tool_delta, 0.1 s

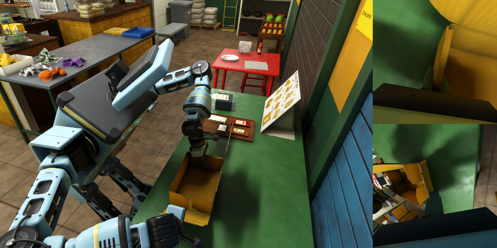R -15 680 414, 17 80 58, -23 60 -76, 0. L 103 771 770, 34 93 -15, -29 -4 -96, 9. Base. Camera 810, 1 57 82, 100 -1 0

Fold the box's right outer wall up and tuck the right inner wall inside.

R500487521500500500501 L497502507505501502492 B500500500
